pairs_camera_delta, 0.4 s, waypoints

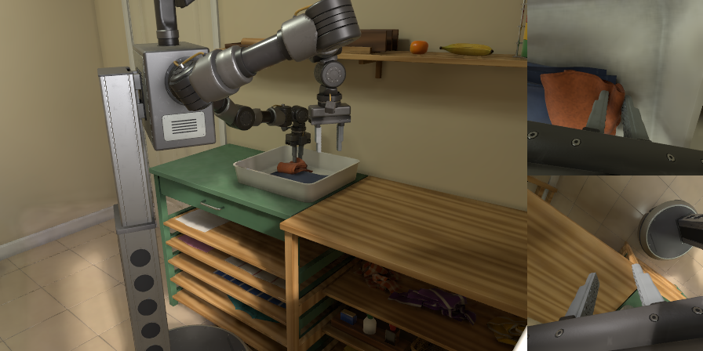R 186 -81 1309, 4 94 34, -99 8 -10, 48. L 155 -75 2105, -1 95 31, 84 -16 52, 20. Base. Camera 704, -4 -94 -34

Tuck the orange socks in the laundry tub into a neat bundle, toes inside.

R: position x=+0 y=+0 z=+0 | L: position x=+6 y=-1 z=+3 rotation rx=+0.3 ry=+0.6 rz=-0.3 grip=+12 | base forward=+0 left=+0 turn_left=+0.0
